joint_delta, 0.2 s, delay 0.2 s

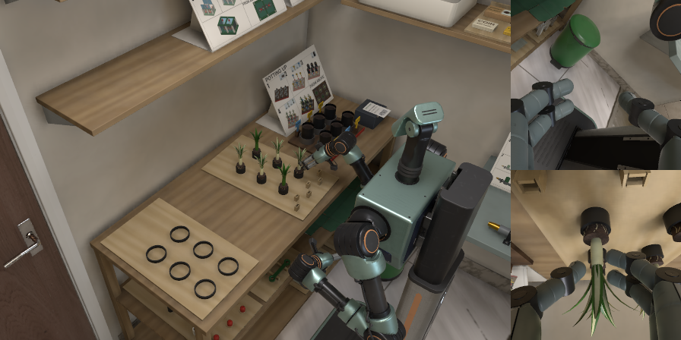R joints 7 1 130 3 -95 -92, 531 -229 99, 67 4 -74, -6 100 1, 20, tips 0 -19 145, 12 18 146, -12 19 146. L joints -35 6 138 64 -97 55, 207 52 14, -8 -84 -53, -73 -31 60, 44, tips 0 31 145, 12 -30 147, -12 -30 147. Torso joints 609. Base. Camera -242 1081 1409, 46 -58 -67, -78 -62 0

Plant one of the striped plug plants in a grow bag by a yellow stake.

R511493444494547493490t500506500i500495500m500495500 L500500500500500500501t500500500i500499500m500499500 B500500500
